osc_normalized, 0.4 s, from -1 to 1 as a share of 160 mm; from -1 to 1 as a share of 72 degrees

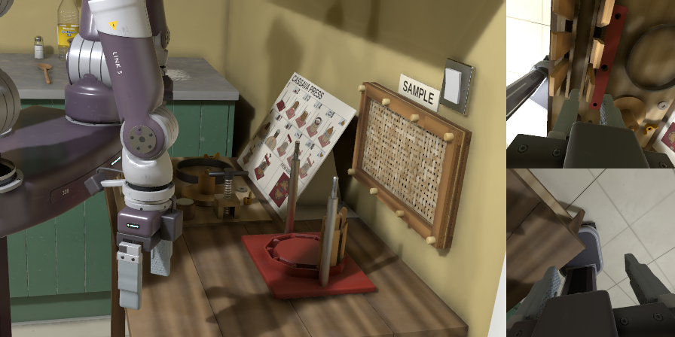R 311 -159 143, 0 0 -100, 0 -100 0, 94. L 20 531 157, 0 0 -100, 86 51 0, 33. Base. Camera 653 -962 624, -23 92 -33, 96 26 7

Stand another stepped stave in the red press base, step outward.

[0.000, 0.000, 0.000, 0.000, 0.000, 0.000, -1.00, 0.000, -0.002, -0.196, 0.000, 0.000, 0.000, 0.30, 0.000, 0.000, 0.000]
